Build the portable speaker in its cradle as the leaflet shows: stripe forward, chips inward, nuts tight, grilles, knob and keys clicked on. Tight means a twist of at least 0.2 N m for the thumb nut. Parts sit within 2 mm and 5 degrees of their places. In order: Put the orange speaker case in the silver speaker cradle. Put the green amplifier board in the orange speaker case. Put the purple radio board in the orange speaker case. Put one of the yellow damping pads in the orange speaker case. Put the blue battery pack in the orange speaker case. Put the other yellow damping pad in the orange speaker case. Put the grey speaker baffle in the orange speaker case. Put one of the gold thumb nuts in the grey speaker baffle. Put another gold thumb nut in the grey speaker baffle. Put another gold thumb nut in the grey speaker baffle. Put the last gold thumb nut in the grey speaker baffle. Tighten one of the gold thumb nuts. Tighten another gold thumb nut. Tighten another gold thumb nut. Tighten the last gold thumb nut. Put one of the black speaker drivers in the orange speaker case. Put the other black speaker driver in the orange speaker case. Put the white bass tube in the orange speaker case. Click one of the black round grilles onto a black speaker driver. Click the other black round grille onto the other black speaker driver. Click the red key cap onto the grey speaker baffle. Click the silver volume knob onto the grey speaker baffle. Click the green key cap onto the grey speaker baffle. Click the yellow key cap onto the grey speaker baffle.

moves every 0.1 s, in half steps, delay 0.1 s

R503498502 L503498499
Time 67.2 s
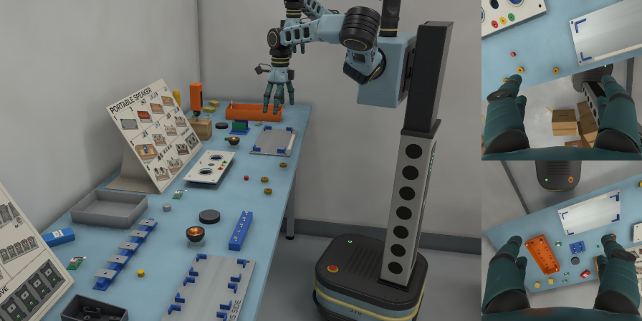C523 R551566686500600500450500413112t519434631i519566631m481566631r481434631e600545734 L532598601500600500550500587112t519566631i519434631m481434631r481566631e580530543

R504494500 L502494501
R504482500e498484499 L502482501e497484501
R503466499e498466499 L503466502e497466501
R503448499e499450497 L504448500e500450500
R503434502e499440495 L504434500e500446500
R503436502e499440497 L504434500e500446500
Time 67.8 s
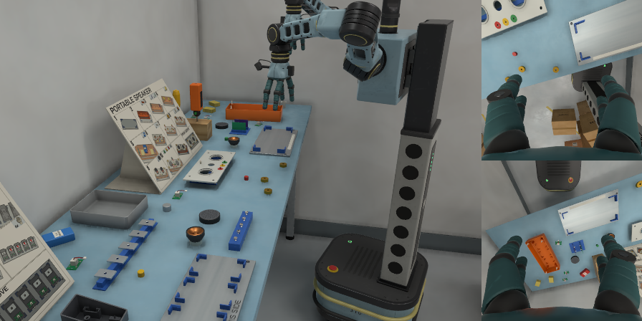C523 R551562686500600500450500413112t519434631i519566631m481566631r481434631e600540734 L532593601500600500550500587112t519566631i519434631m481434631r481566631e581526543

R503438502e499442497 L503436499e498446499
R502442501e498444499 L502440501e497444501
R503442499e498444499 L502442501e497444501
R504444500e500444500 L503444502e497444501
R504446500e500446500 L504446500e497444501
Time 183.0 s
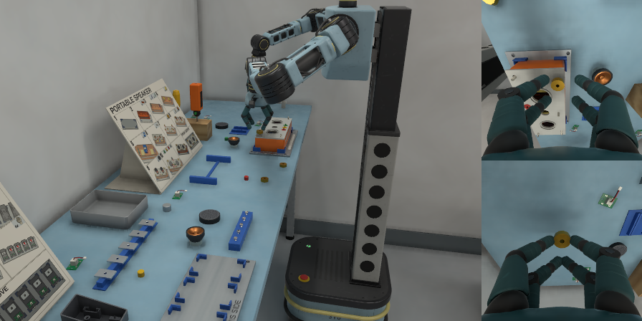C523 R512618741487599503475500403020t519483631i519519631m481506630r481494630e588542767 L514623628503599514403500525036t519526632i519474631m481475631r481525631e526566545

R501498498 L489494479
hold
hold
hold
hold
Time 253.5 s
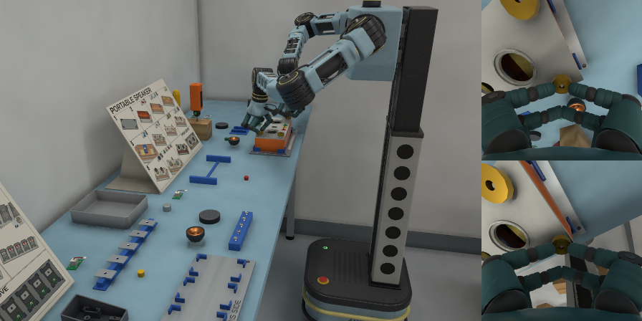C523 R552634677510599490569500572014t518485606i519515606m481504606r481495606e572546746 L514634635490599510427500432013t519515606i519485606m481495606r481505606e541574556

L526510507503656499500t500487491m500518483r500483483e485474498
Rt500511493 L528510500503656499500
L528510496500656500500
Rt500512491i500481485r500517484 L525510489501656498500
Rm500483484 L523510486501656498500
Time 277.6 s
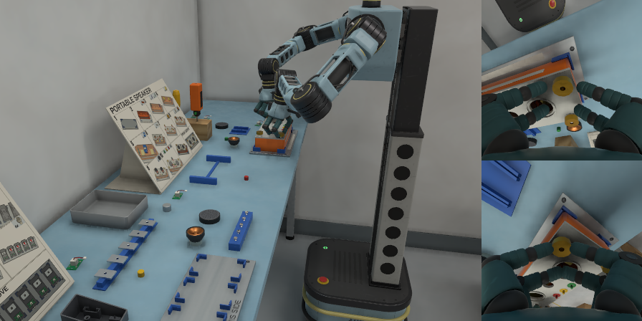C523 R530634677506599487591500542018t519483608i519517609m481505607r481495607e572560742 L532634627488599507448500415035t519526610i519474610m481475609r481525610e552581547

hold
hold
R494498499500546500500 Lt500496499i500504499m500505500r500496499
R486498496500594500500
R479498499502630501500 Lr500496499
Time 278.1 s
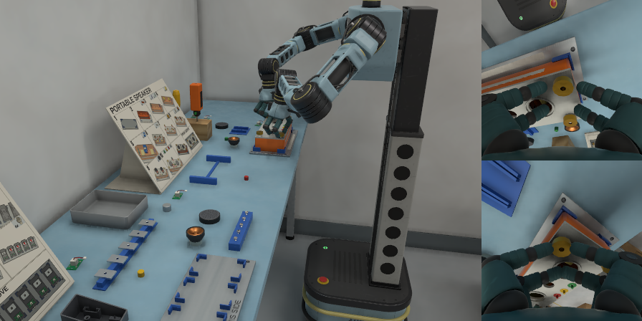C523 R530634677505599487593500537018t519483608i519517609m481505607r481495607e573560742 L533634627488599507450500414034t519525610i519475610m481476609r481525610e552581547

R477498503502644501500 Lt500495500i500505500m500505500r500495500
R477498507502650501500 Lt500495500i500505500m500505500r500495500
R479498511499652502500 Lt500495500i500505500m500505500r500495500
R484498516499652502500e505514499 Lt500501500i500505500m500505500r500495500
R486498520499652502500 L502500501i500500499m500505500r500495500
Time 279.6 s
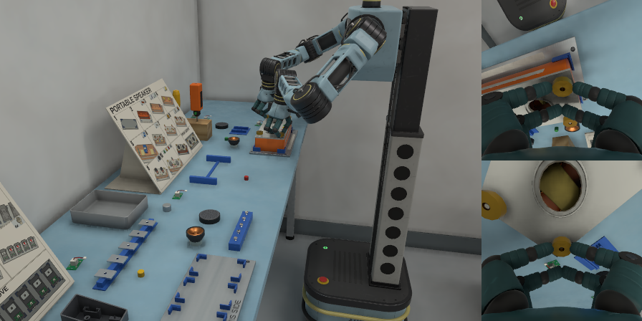C523 R526634686495599512410500457018t519483608i519517609m481505607r481495607e577573739 L532634627488599507449500414022t519519609i519482608m481494609r481507609e552581547

R527500498502652501500e510532480 Lt500493496i500511494m500509493r500491494
R526500492500650500500
R524498487500650500500
R521498485500650500500
R517498480501652498500
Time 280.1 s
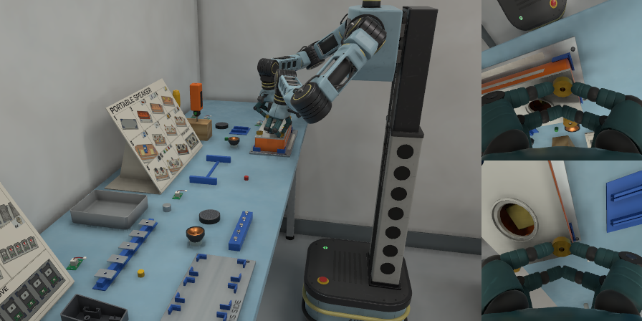C523 R531634686508599510418501557018t519483608i519517609m481505607r481495607e579580735 L532634627488599507449500414019t519518608i519483608m481495607r481506607e552581547

R512500477501652498500
R507500476500652500500e522534478
R504500477502644501500e523532481
R501500482502604501500
hold
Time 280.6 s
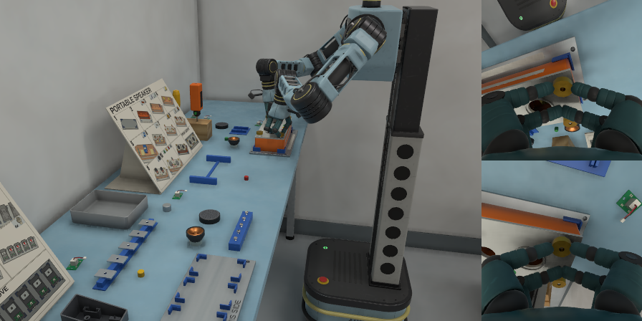C523 R533634681514599498509501600018t519483608i519517609m481505607r481495607e584587731 L532634627488599507449500414019t519518608i519483608m481495607r481506607e552581547

R502498497500524500500
hold
hold
hold
hold
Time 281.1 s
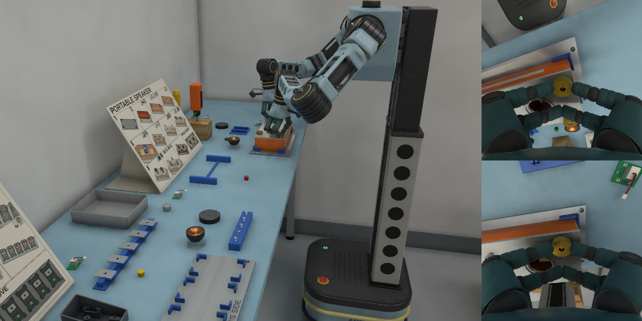C523 R533634680513599495534501594018t519483608i519517609m481505607r481495607e585589730 L532634627488599507449500414019t519518608i519483608m481495607r481506607e552581547

Rt500503498i500494496m500496497r500504497 L507498504500546500500
R502498501500492500500t500501500i500501500m500501500r500500499 L513498510500592500500
R502496508500452500500t500498500i500502500m500502500r500498500 L519498511500628500500
R504494516500408500500t500496500i500504500m500504500r500496500 L522498511500642500500
R503494523500374500500t500491502i500508502m500515501r500484501 L525498506500648500500
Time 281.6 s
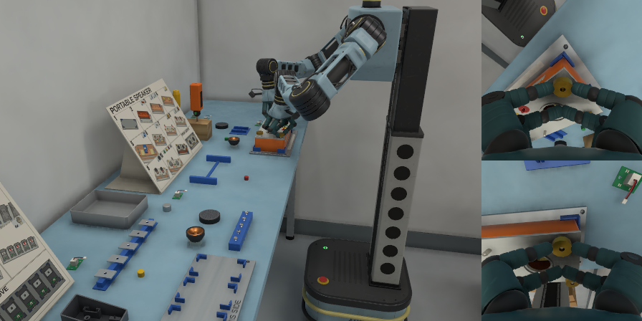C523 R533634681513599497522500598022t519481609i519519609m481507607r481493607e585588730 L534635628493599512415500447019t519518608i519483608m481495607r481506607e551579546

R499496525500358500500t500490503i500509503m500517502r500483502 L527498502500650500500
R493498524500352500500t500495502i500505502e473458521 L525498497502650501500e477468500
R487498522500348500500t500500499i500501499r500492501 L524498491503648499500
R483498520500348500500 L522498487501648498500
R479498515498348499500 L519498484500648500500
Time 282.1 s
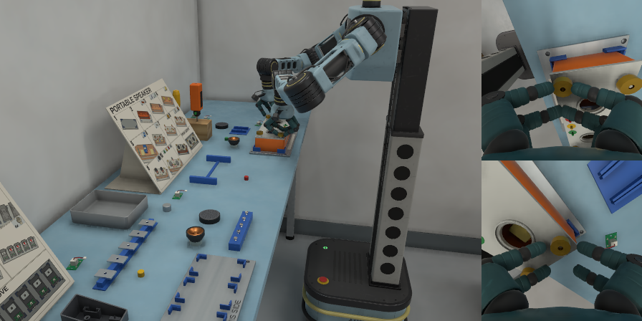C523 R531634685510599509430500571036t519474610i519526611m481524609r481476609e580581734 L539635628506599513411500546019t519518608i519484608m481495607r481506607e547573546

R478498510501350498500 L517498480500650500500
R476498504501350498500m500501500 L512498477500650500500
R476498497500350500500e485464517 L507498476500650500500
R476498493500348500500 L501498475500650500500
R479498488500348500500 L496498476500650500500
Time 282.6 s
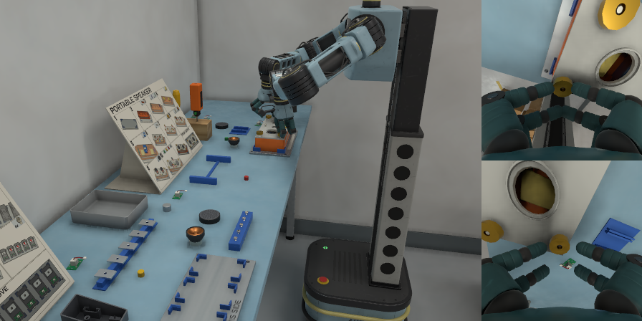C523 R526634687497599513403500474034t519475610i519525609m481525609r481475609e577575738 L542635624514599501495500600018t519518608i519484608m481495607r481506607e542569548

R481498484500348500500 L493498477500648500500
R486498480500350500500 L488500481500648500500
R491498476500350500500 L484500484500648500500
R497498475500350500500 L479498488500650500500e479468515
R501500475500348500500 L479498492500650500500
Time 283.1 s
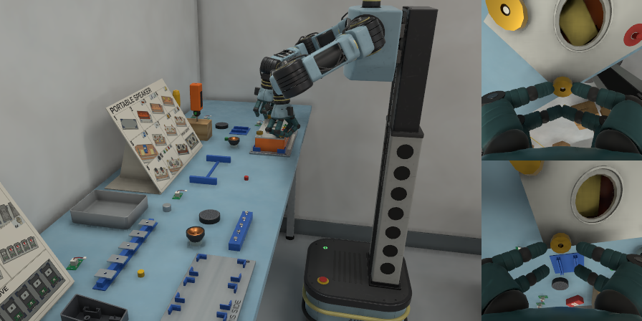C523 R522634683487599504475501403034t519475610i519525609m481525609r481475609e576569741 L539635619508599489584500555018t519518608i519484608m481495607r481506607e539564551

R507500476500348500500e494472510 L478498498498650499500
R512500477498348499500e493472508 L477498503500650500500
R517498480498348499500 L480498506500648500500
R520498482500348500500 L481500512500648500500
R524498487500350500500 L484500516500648500500
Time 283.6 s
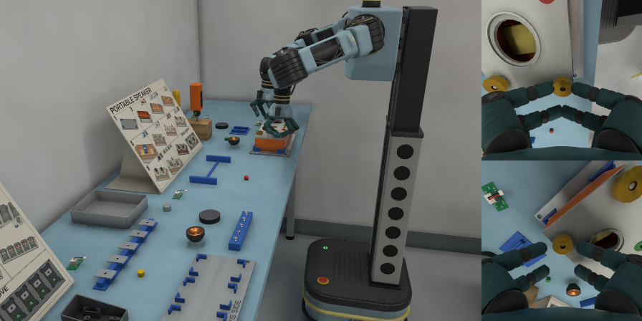C523 R524634678491599491572500431034t519475610i519525609m481525609r481475609e575564743 L534635619494599488589500455018t519518608i519484608m481495607r481506607e535558553

R526498492500350500500 L487498518500642500500
R527500498498348499500 L492498514499604502500
R525502501498356499500
R520504502498394499500 Lt500494498i500510493
L502498501500508500500
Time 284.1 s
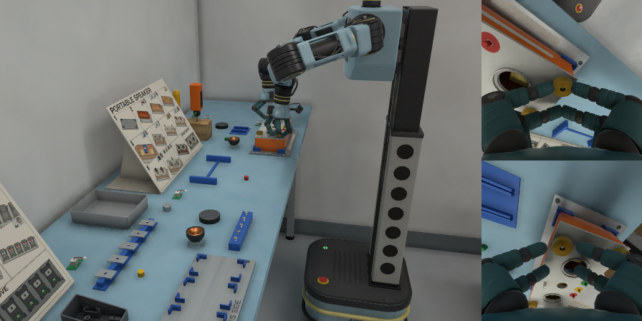C523 R529634677503599487596500526034t519475610i519525609m481525609r481475609e573561742 L532635622487599495535500406018t519518608i519484608m481495607r481506607e534554554

hold
hold
hold
hold
Rt500505500i500495500m500495500r500505500 Lt500497498i500505496m500504497r500496497
Lt500500499i500500499m500500501r500500501
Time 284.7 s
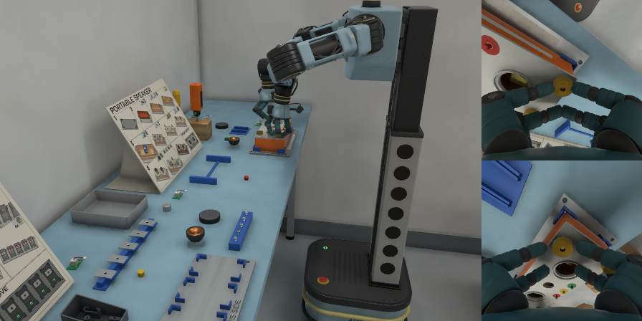C523 R530634677506599487591500542034t519475610i519525609m481525609r481475609e573560742 L532635622487599495533500406018t519518609i519484608m481495607r481506607e534553554

Rr500505500 Lt500502500i500498500m500498500r500502500
Rt500505500i500495500m500495500r500505500 Lt500504500i500496500m500496500r500504500
Rt500505500i500495500m500495500r500505500 Lt500508503i500492502m500485500r500516500
Rt500505500i500499500m500495500r500505500 Lt500508504i500491503m500483501r500517501
Rt500501499m500495500r500505500 Lt500504501i500495501m500485501
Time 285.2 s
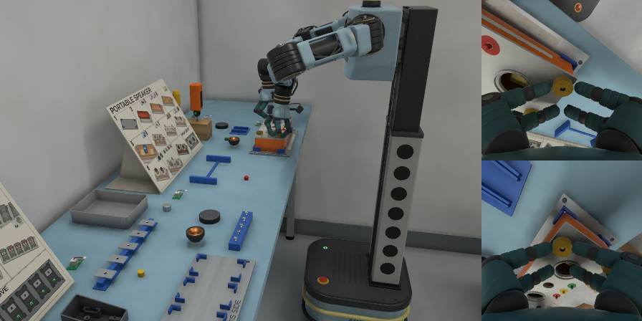C523 R530634677506599487591500542021t519482610i519519610m481518609r481483609e573560742 L532635622487599495533500406030t519525610i519478609m481487609r481514608e534553554

Rt500500499m500495500r500505500 Lt500499499
Ri500500499m500495500r500505500 L503498495500474500500t500498498
Rm500495500r500505500 L506496490500430500500
Rm500495500r500505500 L512494484500390500500r500501501
Rm500495500r500505500 L518496483500366500500
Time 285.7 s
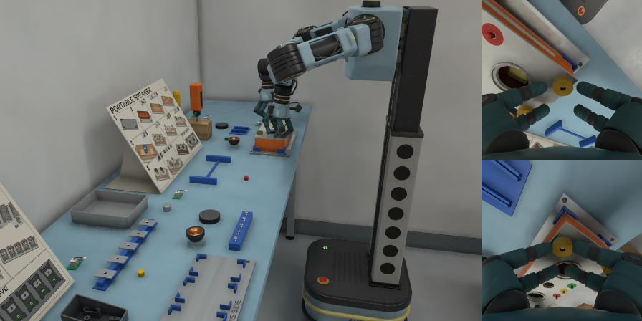C523 R530634677506599487591500542022t519482609i519520610m481511609r481490609e573560742 L532634621488599493552500414035t519525610i519475610m481475609r481525609e534554554

Rm500495500r500505500 L521498485500356500500
Rt500502499i500498499m500499499r500501499 L523498488500352500500
Rt500504497i500493496m500496496r500504496 L525498494500352500500
Rt500507495i500489493m500492492r500508492 L524500498499352502500
Rt500507495i500488492m500491492r500509492 L526500504499352502500
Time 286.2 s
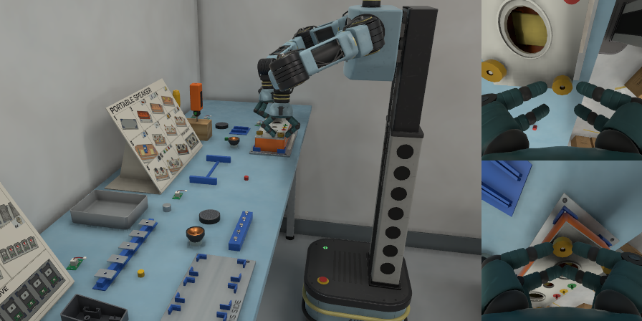C523 R530634677506599487591500542020t519483609i519519609m481507608r481494608e573560742 L536634619500599486600500498034t519525610i519475610m481475609r481525610e536560552

Rt500507496r500508494 L524500507498352499500
Ri500489493 L522500511500352500500
Ri500489494 L519500516500350500500
L515498518500350500500e515518486
Re496494500 L511498521500352500500
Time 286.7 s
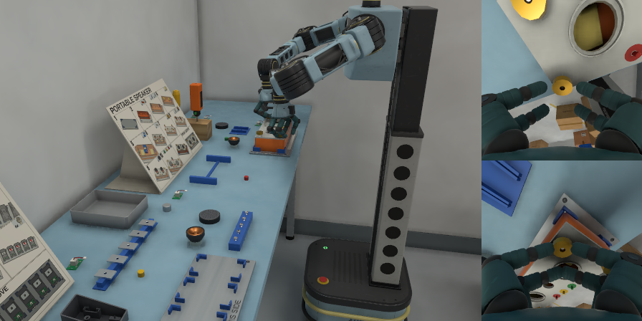C523 R530635677506599487591500542018t519484608i519518608m481506607r481495607e573561742 L541634621512599493553500585034t519525610i519475610m481475609r481525610e539565550

L507498523500352500500
L502500524500352500500
L496500523500352500500
L492500521500352500500
L489500519500352500500
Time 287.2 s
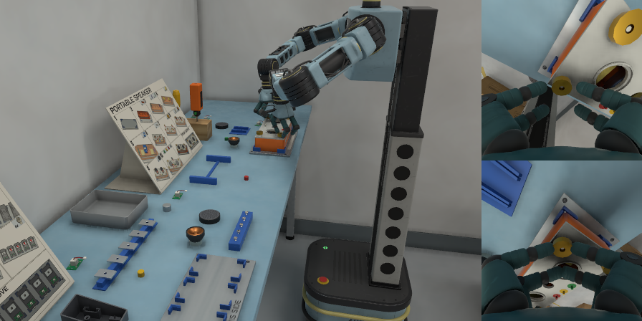C523 R530635677506599487591500542018t519484608i519518609m481506607r481495607e572560742 L541634626513599506454500589034t519525610i519475610m481475609r481525610e543569547

L485500514500350500500
L482500510500350500500
L480498506500350500500
L478498501502352501500e517520499
L478498498502352501500
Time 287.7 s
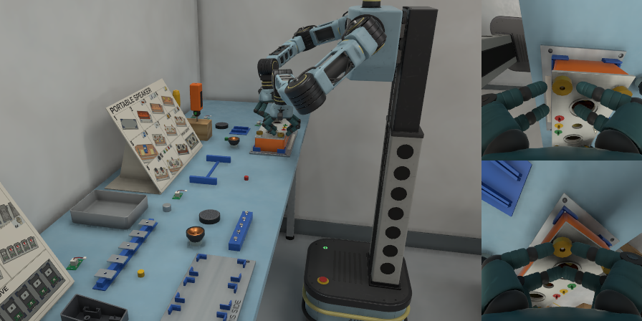C523 R530635677506599487591500542018t519484608i519518609m481506607r481495607e572560742 L537634629501599514400500505034t519525610i519475610m481475609r481525610e547574546

L479502492499352502500
L481504489500350500500
L486504489500376500500
L493504491501420503500
L499502495
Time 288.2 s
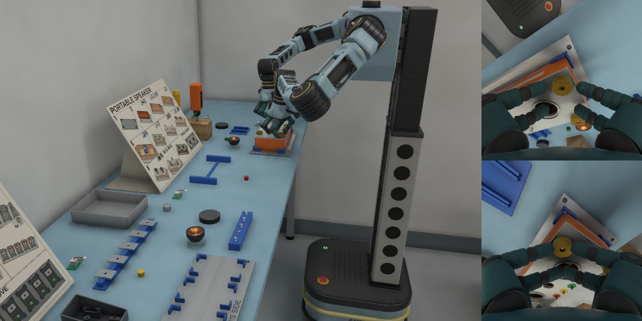C523 R530635677506599487591500542018t519484608i519518609m481506607r481495607e572560742 L532634627489599509440500420034t519525610i519475610m481475609r481525610e551580547

hold
L503498499500496500500
hold
hold
R494498499502546501500 Lt500496499i500504499m500505499r500496499
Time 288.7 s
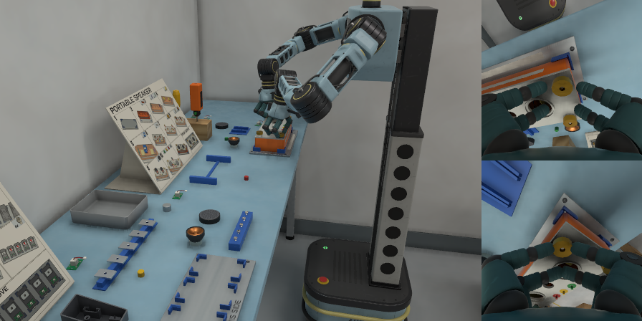C523 R530635677506599487591500542018t519484608i519518609m481506607r481495607e572560742 L532635626488599507449500414034t519525610i519475610m481475609r481525610e552581547

R488498497502594501500
R481498500502630501500 Lt500495500i500504500m500505500
R479498504499644502500 Lt500495500i500505500m500505500r500495500
R479498508499650502500 Lt500495500i500505500m500505500r500495500
R481498512499652502500 Lt500495500i500505500m500505500r500495500
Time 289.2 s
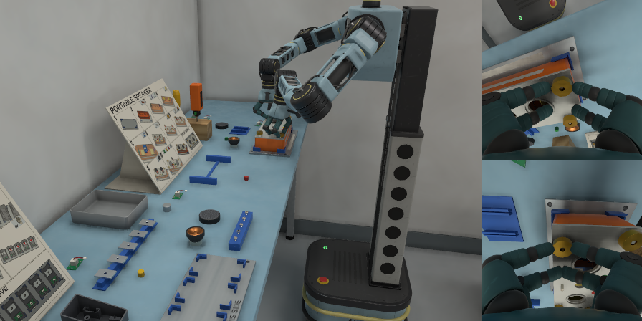C523 R526635677496599487597500474018t519484608i519518609m481506607r481495607e574562743 L532635626488599507449500414023t519519609i519480609m481481609r481521609e552581547

R484498516500652500500e504512498 L502500501t500501500i500500499m500505500r500495500
R488498521500652500500 Li500500499m500505500r500495500
R491498523500652500500 Lm500505500r500495500
R497498524502652501500 Lm500505500r500495500
R502498524502652501500 Lm500505500r500495500
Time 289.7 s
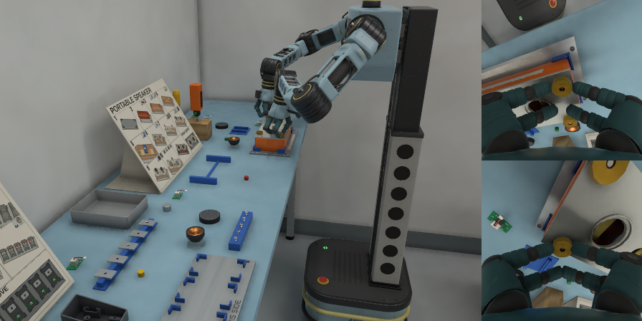C523 R523635681487599497525500403018t519484608i519518609m481506607r481495607e575565743 L532635627488599507449500414023t519520609i519480609m481488609r481513609e552581547

R509500524502652501500 Lm500505500r500495500
R513498522502652501500 Lm500505500r500495500
R518498520502652501500 Lm500504500r500495500
R521498515500652500500e503526483 Lt500498499i500502499m500501499r500499499
R523500512500652500500e505526484 Lt500495497i500507497m500504496r500495496
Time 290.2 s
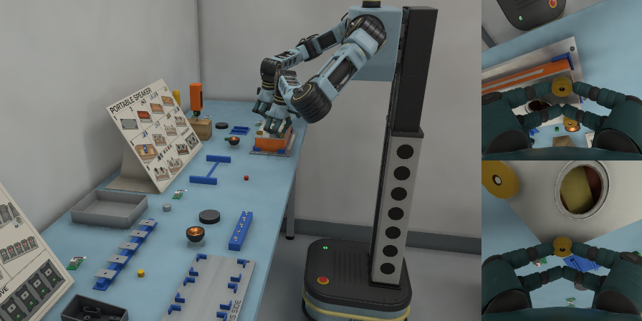C523 R525635686491599510428501431018t519484608i519518609m481506607r481495607e577571740 L532635627488599507449500414023t519520609i519480609m481494609r481507610e552581547

R526498507502652501500e506528483 Lt500493496i500511494m500508493r500492493
R527498502502652501500e509530482 Lt500493495i500512493m500509492r500491492
R526500495502652501500e510532480 Lt500493496m500509493r500491493
R526500492500652500500 Lt500493496
R523500486500652500500
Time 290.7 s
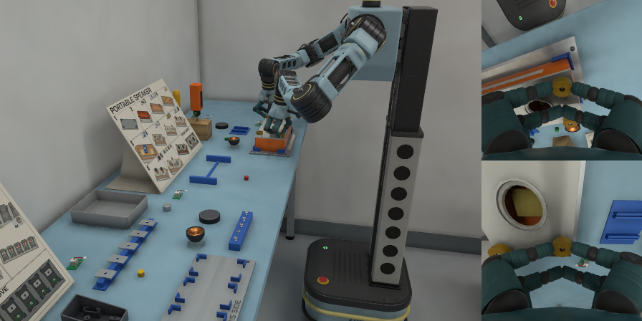C523 R530635687504599513404501529018t519484608i519518609m481506607r481495607e578577737 L532635627488599507449500414019t519518608i519483608m481495607r481506607e552581547

R520500482500652500500
R515498479502652501500
R512498477502650501500e520536479
R506500475500650500500e520534479
R503500476500644500500
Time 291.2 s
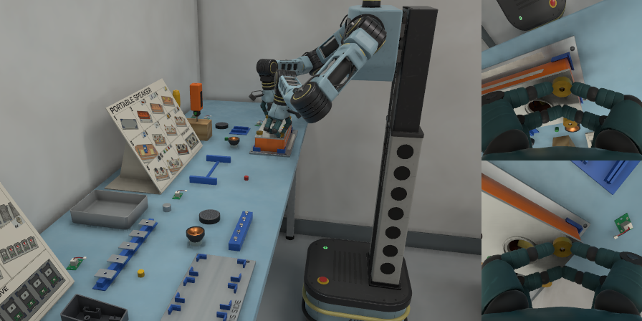C523 R533635683513599502479501598018t519484608i519518609m481506607r481495607e582584733 L532635627488599507449500414019t519518608i519483608m481495607r481506608e552581547

R501500482500604500500
R502500489501560498500
hold
hold
hold
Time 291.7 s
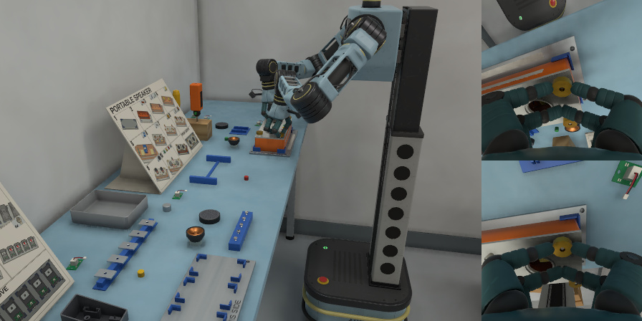C523 R533635680513599495535500594018t519484608i519518609m481506607r481495607e585589730 L532635627488599507449500414019t519518608i519483608m481495607r481506608e552581547

hold
Rt500503498i500494496m500496497r500504497 L509498505500546500500
R502498501499492502500t500500501i500499500m500499500r500499500 L513498510500592500500
R505496508499452502500t500498500i500502500m500502500r500498500 L518498513500630500500
R505494515499408502500t500496500i500504500m500504500r500496500 L522498511500642500500
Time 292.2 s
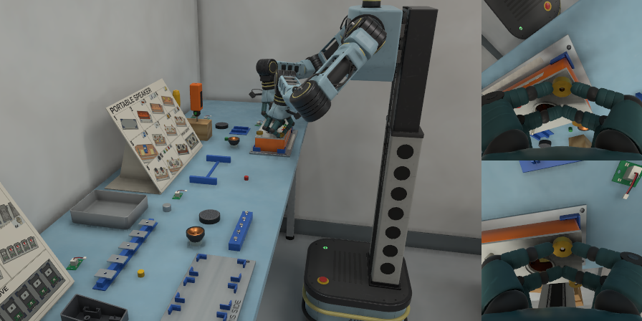C523 R533635680513599495529501596021t519483609i519519609m481506607r481493607e585589730 L534635628492599511420500440019t519518608i519483608m481495607r481506608e550579546

R504494521500372500500t500491501i500508502m500516501r500485501 L524498507500648500500e477466496
R499496525500356500500t500490502i500509503m500517502r500483502 L527498502500648500500e475466499
R494498525500352500500t500495501i500506503 L525498497500648500500
R490498524500350500500i500501500m500508501r500492501 L526498492500648500500
R485498521501350498500i500498498e476458521 L523498488500650500500
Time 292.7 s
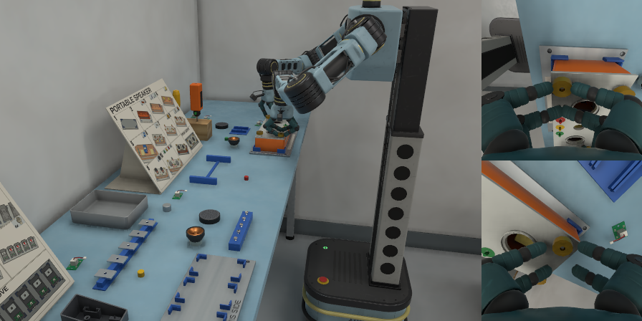C523 R532634684511599507447500585037t519474610i519528612m481523609r481477609e582583733 L538635629504599513404500528019t519518608i519483608m481495607r481506608e547574546

R482498517501348498500 L521498485500650500500
R479498511501348498500 L517498480501650498500t500494497i500511492
R478498505500348500500 L512498477501648498500
R477498500498350499500 L507498476500648500500
R477498496500350500500 L503498476500650500500
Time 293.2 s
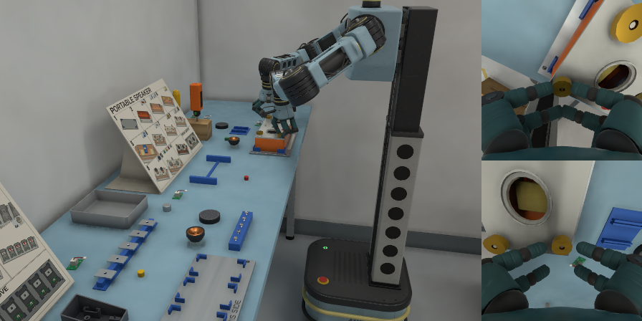C523 R528634687500599514400500495035t519474610i519525610m481525609r481475609e578576737 L542635625514599504475500597019t519518608i519483608m481495607r481506608e543569548

R480498490500350500500e490464517 L497498475500650500500
R483498485500348500500 L491498476500650500500
R487498483500348500500 L487498478500648500500
R489500479500348500500 L484498484500648500500
R494498475500348500500 L482498487500648500500
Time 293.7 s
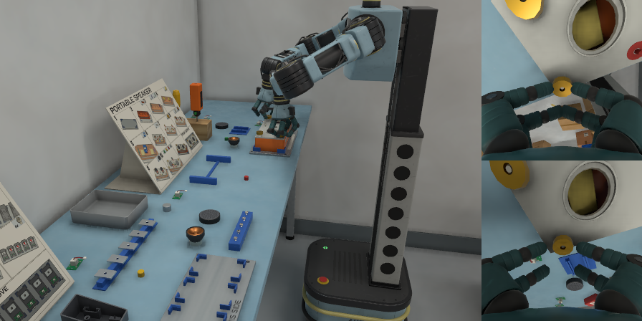C523 R523634684488599507455501411035t519474610i519525610m481525609r481475609e576569741 L540635620510599490571500570019t519518608i519483608m481495607r481506608e539565550

R499498474500350500500 L479498492500650500500
R506498475498350499500 L477498496499650502500e482468515
R509498477498350499500 L478498501499650502500
R515500479498348499500 L480498506500648500500
R519498481500348500500e489474503 L479498511500648500500
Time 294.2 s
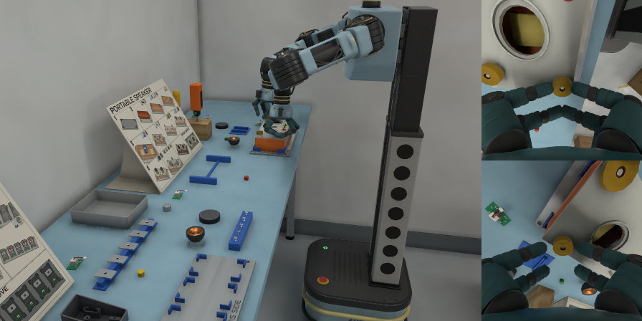C523 R524634679489599493556500417035t519474610i519525610m481525609r481475609e575565743 L535635619496599487597500474019t519518608i519483608m481495607r481506608e536559553

R523498486499348502500 L484500516500648500500
R525498489499348502500 L487498518500642500500
R528502496498348499500 L492498514499604502500
R526504499498356499500
R520504502500396500500 L501498503500524500500
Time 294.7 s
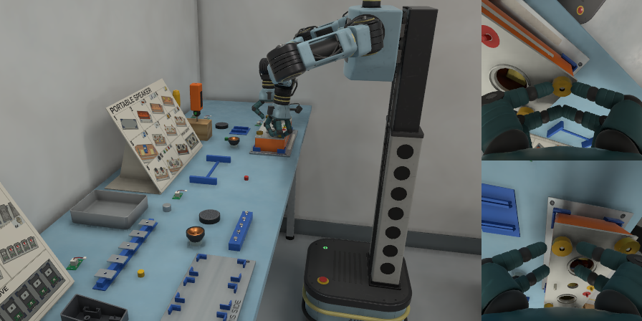C523 R528634677501599487600500508035t519474610i519525610m481525609r481475609e574561743 L532635622487599494538500408018t519518608i519483608m481495607r481506608e534554554

R511502502500440500500
R506500501500476500500
hold
hold
hold
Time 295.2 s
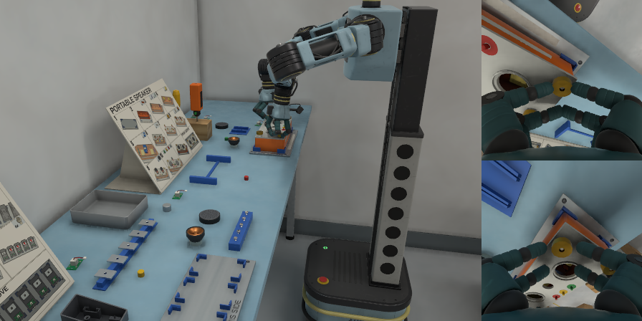C523 R530635677505599487591500542035t519474610i519525610m481525609r481475609e573560742 L532635622487599495533500405018t519518608i519483608m481495607r481506608e534553554

Rt500504500i500496500m500495500r500505500 Lt500497498i500506497m500504497r500495497
Rt500504500 Lt500501500i500501500m500501500r500501500
Rt500504500i500496500 Lt500502500i500498500m500498500r500502500
Rt500506500i500494500m500495500r500505500 Lt500504500i500496500m500496500r500504500
Rt500506500m500495500r500505500 L501500498t500508503i500492502m500484500r500515500
Rt500506499i500494499m500495500r500505500 Lt500508503i500490503m500482501r500516501
Rt500500499i500499499m500495500r500505500 Lt500504501i500494502m500485502r500514501
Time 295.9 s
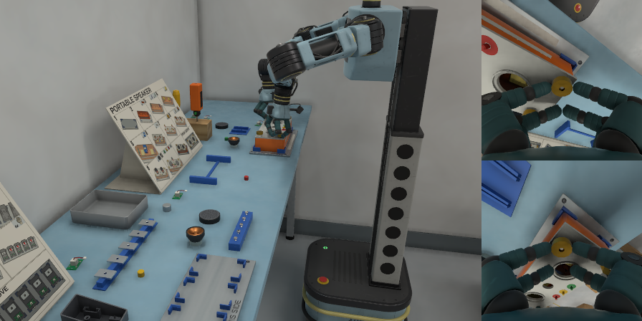C523 R530635677505599487591500542021t519482610i519519610m481518609r481482609e573560742 L532635622487599495533500405027t519522609i519479609m481490608r481511608e534553553

Rm500495500r500505500 Lt500500499i500499500
Rm500495500r500505500 L504498498500476500500i500500499m500496501
Rm500495500r500505500 L508496491500430500500
Rm500495500r500505500 L514494485500390500500
Rm500495500r500505500 L519494484500366500500
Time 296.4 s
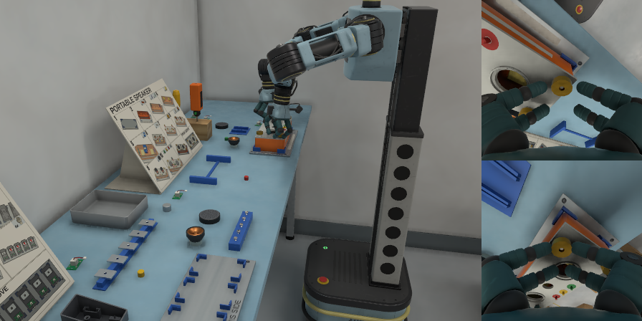C523 R530635677505599487591500542022t519481609i519519609m481511609r481489609e573560742 L532635621488599494544500410035t519526610i519475610m481475610r481525609e534554553

Rm500495500r500505500 L521496485499356502500
Rt500502499i500497499m500498499r500501499 L525498489499352502500
Rt500505497i500493496m500496496r500504496 L527500493499352502500
Rt500508495i500489493m500492492r500508492 L527500498500352500500
Ri500488492m500491492r500509492 L526500504500352500500
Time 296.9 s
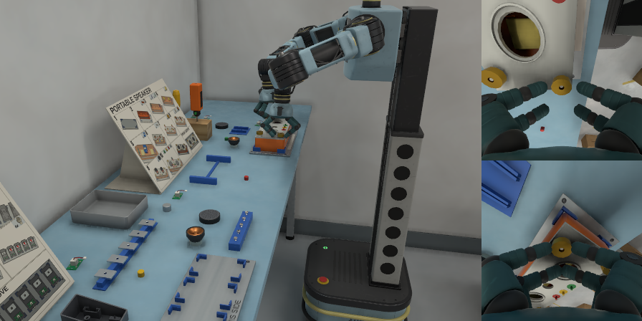C523 R530635677505599487591500542020t519482609i519518609m481507609r481493609e573560742 L536634619498599486599500487034t519525610i519475609m481475610r481525609e536560553

Rt500508495 L525498508500350500500
Rt500507496r500508494 L522498513500350500500e512518491
L520498517500350500500e513518489
L515500521500352500500
L512500523500352500500
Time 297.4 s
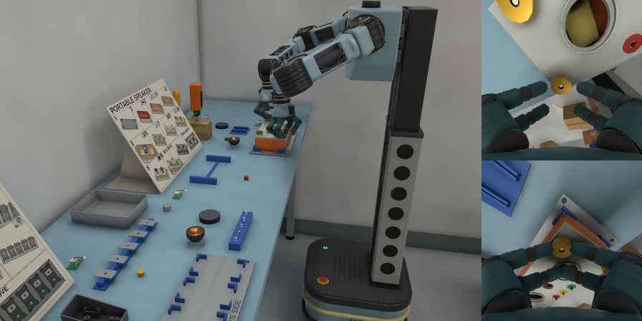C523 R530635677506599487591500542018t519483608i519517609m481505607r481495607e573560742 L541634621511599492561500579034t519525610i519475609m481475610r481525609e539564550

L506500525500352500500
L502500524500352500500
L496498523500352500500
L490498520500352500500
L487498518500350500500
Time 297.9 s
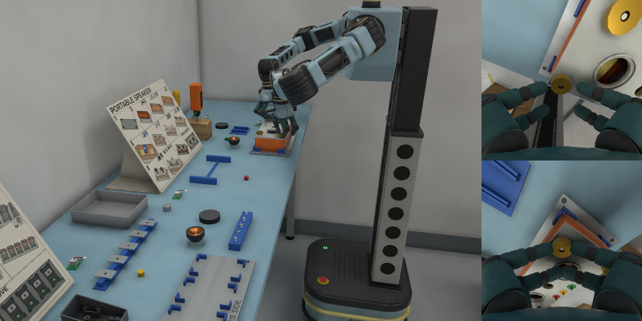C523 R530635677506599487591500542018t519483608i519517609m481505607r481495607e573560742 L542634626513599505463500593034t519525610i519475609m481475610r481525609e543569548

L484500516502350501500
L479500511502352501500
L477500507502352501500
L477498500500352500500e517520499
L477498496500350500500e515522502
